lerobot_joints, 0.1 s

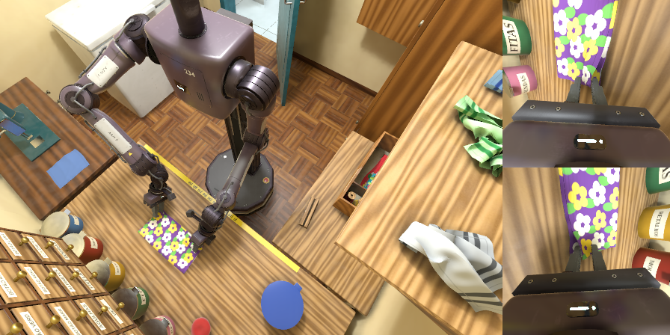R joints 77 17 -126 91 -26 -45 61, 516 -28 865, 60 11 -79, 80 -5 60, 20. L joints -7 -6 9 96 -15 -52 -91, 534 211 865, 59 -12 -80, -80 5 -60, 20. Torso joints 861. Base. Camera 481 486 1879, -33 -25 -91, -54 84 -4
{"right_j1.pos": 76.6, "right_j2.pos": 17.2, "right_j3.pos": -126.3, "right_j4.pos": 90.5, "right_j5.pos": -26.2, "right_j6.pos": -45.2, "right_j7.pos": 61.5, "right_grip.pos": 18, "left_j1.pos": -7.3, "left_j2.pos": -5.6, "left_j3.pos": 8.8, "left_j4.pos": 96.2, "left_j5.pos": -14.8, "left_j6.pos": -52.2, "left_j7.pos": -91.1, "left_grip.pos": 18, "t1.pos": 861.1, "forward.pos": 0.0, "left.pos": 0.0, "turn_left.pos": 0.0}

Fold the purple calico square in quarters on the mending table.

{"right_j1.pos": 76.7, "right_j2.pos": 17.4, "right_j3.pos": -126.1, "right_j4.pos": 90.9, "right_j5.pos": -26.6, "right_j6.pos": -45.4, "right_j7.pos": 61.6, "right_grip.pos": 18, "left_j1.pos": -7.2, "left_j2.pos": -6.4, "left_j3.pos": 9.3, "left_j4.pos": 96.6, "left_j5.pos": -14.5, "left_j6.pos": -52.6, "left_j7.pos": -92.3, "left_grip.pos": 18, "t1.pos": 860.7, "forward.pos": -0.1, "left.pos": 0.2, "turn_left.pos": 0.0}
